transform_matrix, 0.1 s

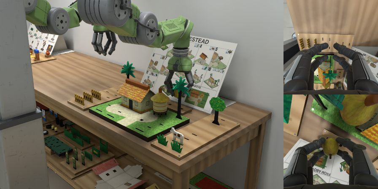R 552 -71 75, 1 0 -100, -50 87 0, 25, tips 19 -21 147, 18 21 146, -18 20 146, -18 -21 146. L 472 301 186, 0 0 -100, 100 1 0, 12, tips 18 14 147, 18 -14 147, -18 -14 147, -18 14 147. Base. Camera -409 -874 535, 64 68 -35, 73 -69 0
right matrix: -0.867 -0.499 0.011 0.552 -0.499 0.867 0.001 -0.071 -0.010 -0.005 -1.000 0.075; gripper: 0.025; thumb: 0.019 -0.021 0.147; index: 0.018 0.021 0.146; middle: -0.018 0.020 0.146; ring: -0.018 -0.021 0.146
left matrix: -0.005 1.000 -0.003 0.472 1.000 0.005 -0.004 0.301 -0.004 -0.003 -1.000 0.186; gripper: 0.012; thumb: 0.018 0.014 0.147; index: 0.018 -0.014 0.147; middle: -0.018 -0.014 0.147; ring: -0.018 0.014 0.147
base: 0.000 0.000 0.000

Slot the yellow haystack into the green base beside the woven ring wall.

right matrix: -0.866 -0.499 0.006 0.519 -0.499 0.866 0.000 -0.052 -0.005 -0.003 -1.000 0.109; gripper: 0.011; thumb: 0.019 -0.016 0.145; index: 0.018 0.014 0.144; middle: -0.018 0.014 0.144; ring: -0.018 -0.014 0.144
left matrix: -0.005 1.000 -0.002 0.471 1.000 0.005 -0.004 0.301 -0.004 -0.002 -1.000 0.186; thumb: 0.018 0.013 0.146; middle: -0.018 -0.014 0.146
